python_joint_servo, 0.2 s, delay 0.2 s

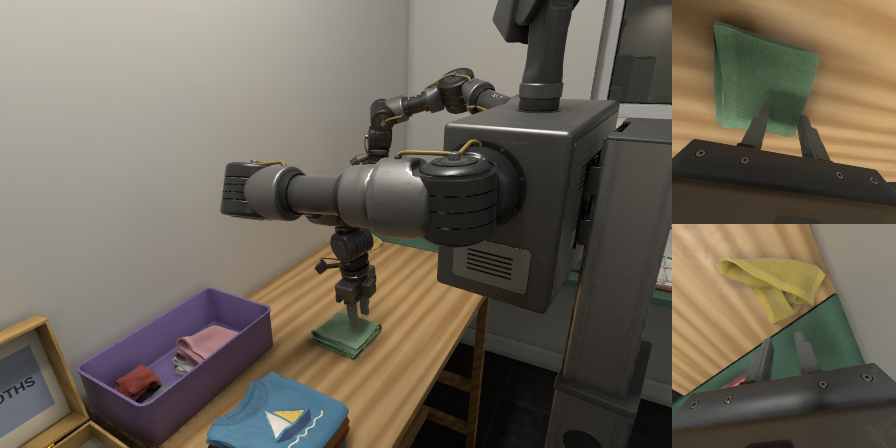R joints 105 34 -126 70 -63 14 -128, 650 -399 185, 13 -3 -99, 96 -24 14, 31. L joints 86 9 -115 114 -61 -16 16, 389 52 53, 1 -12 -99, 9 -99 12, 40. Torso joints 762. Base. Camera -161 784 662, 59 -71 -37, -78 -63 -4
right.servo_j([1.831, 0.595, -2.192, 1.221, -1.103, 0.252, -2.237])
right.gripper.move(0.031)
left.servo_j([1.495, 0.165, -2.002, 1.994, -1.071, -0.286, 0.288])
left.gripper.move(0.040)
torso.move(0.762)
base.move(0.000, 0.000, 0.000)

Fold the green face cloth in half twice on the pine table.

right.servo_j([1.830, 0.594, -2.193, 1.218, -1.102, 0.253, -2.239])
left.servo_j([1.459, 0.251, -2.030, 2.086, -1.050, -0.368, 0.269])
